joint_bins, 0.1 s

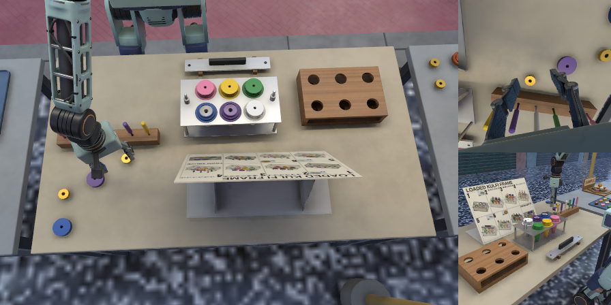R joints 2 47 -10 92 12 43 -43, 562 -89 85, -1 1 -100, 42 -91 -1, 69. Torso joints 404. Base. Camera 866 207 1022, -32 2 -95, 5 100 1

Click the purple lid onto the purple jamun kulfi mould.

138 134 132 119 125 130 111 128 128 128 128 128
